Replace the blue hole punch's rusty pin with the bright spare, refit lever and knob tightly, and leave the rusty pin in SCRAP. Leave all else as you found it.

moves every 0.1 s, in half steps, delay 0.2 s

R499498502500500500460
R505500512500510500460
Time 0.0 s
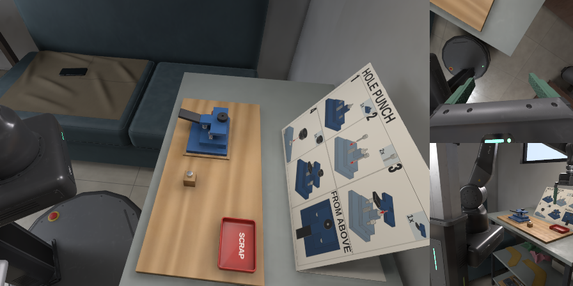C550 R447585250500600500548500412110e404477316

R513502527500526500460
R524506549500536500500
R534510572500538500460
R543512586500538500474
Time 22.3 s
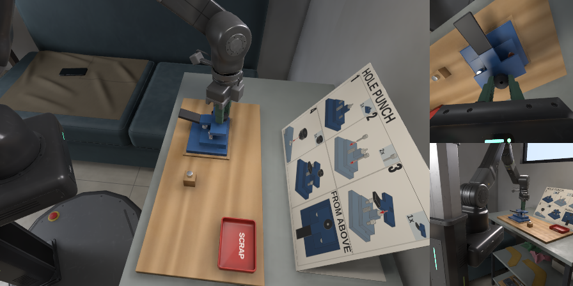C550 R509626376499600500532501595027e446499368

R498496499501440498500
hold
hold
R498498499501500498500
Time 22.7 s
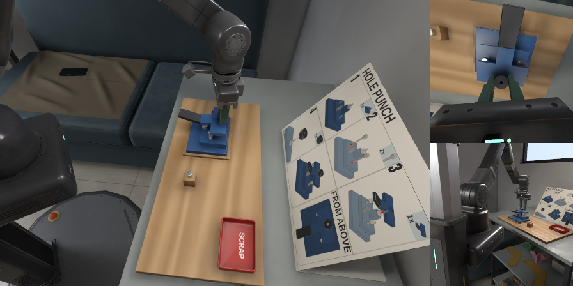C550 R509626376500600499486501599038e446499368

hold
R497500501500506500500
R497498501500544500500
R498498499500584500500
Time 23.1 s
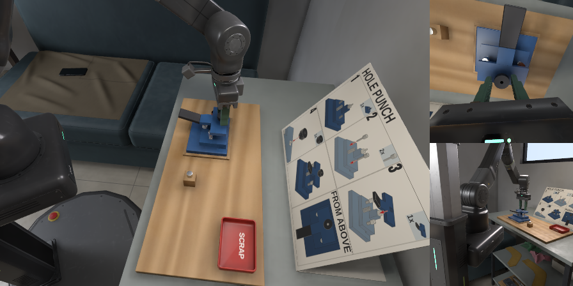C550 R509626376500600500487500599038e446499368

R500498500500600500500
R500500500500602500500
R497500501500602500500
R498498499500604500500
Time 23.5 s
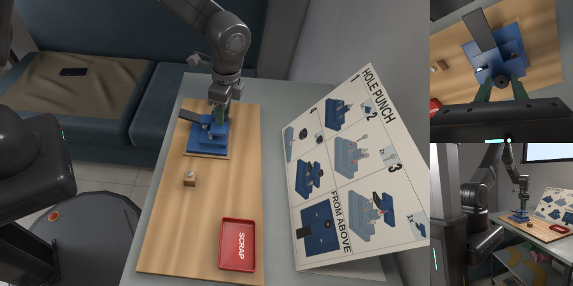C550 R509626376500600500555500584038e446499368

R498498499500604500500
R498498499500602500500
R497498501500602500500
R497498501500604500500
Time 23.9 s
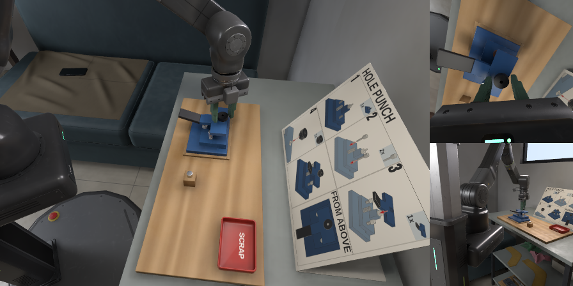C550 R509626376500600500598500520038e446499368

R498498499500604500500
R498498499500602500500
R498498499500602500500
R498500499500602500500
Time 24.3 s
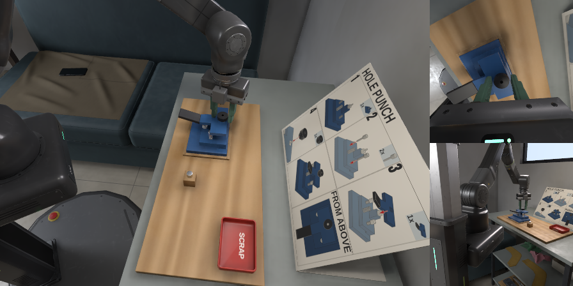C550 R509626376500600500583500444038e446499368

R498500499500604500500
R497498501500604500500
R497498501500602500500
R498498499500602500500
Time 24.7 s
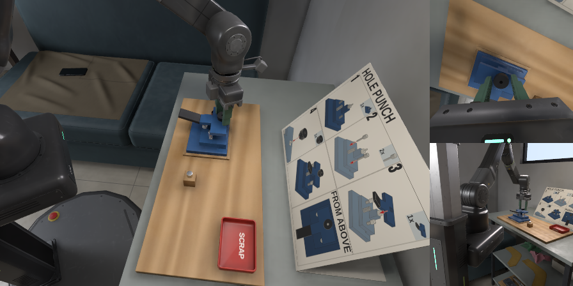C550 R509626376500600500518500402038e446499368

R498498499500602500500
R498498499500604500500
R498500499500604500500
R498500499500602500500
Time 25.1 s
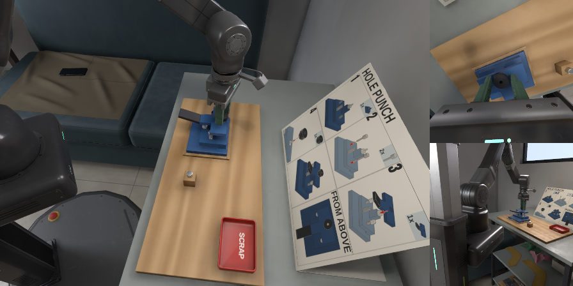C550 R509626376499600500434500425038e446499367

R499498502500602500500
R499498502500602500500
R498498499500602500500
R498498499500604500500
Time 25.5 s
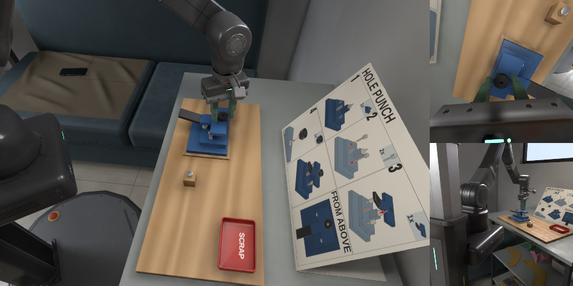C550 R509626376499600500401499483038e446499368

R498498499500604500500
R498498499500596500479
R498498499498562499500
R498500499498524499500
